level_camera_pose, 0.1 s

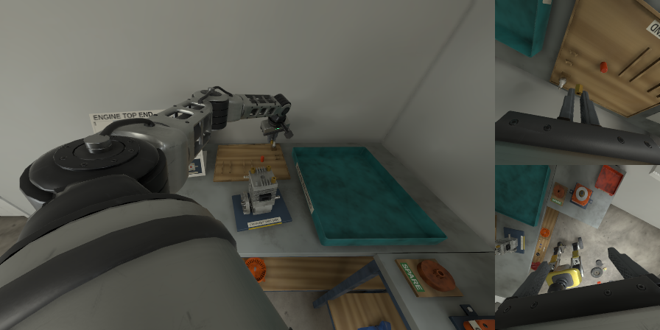R 370 15 -65, 0 100 0, 60 0 -80, 110. L 113 430 661, -1 92 38, -95 10 -28, 12. Base. Head 53 42. Camera 555, 0 67 74, 100 0 0
R592504234500600500560500420110 L528608415499592538405510472012 B500500500 E500500

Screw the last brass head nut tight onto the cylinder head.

L526600405490596527416507446007
